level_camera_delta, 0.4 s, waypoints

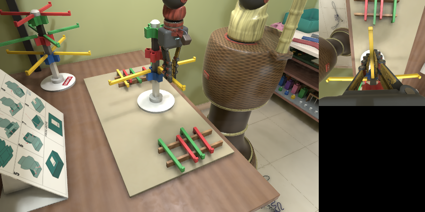R 45 419 716, -1 100 0, -87 -1 -50, 11. Base. Camera 634, 0 62 78, 100 0 0

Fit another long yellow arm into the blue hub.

R500517500499500500489 B500500500
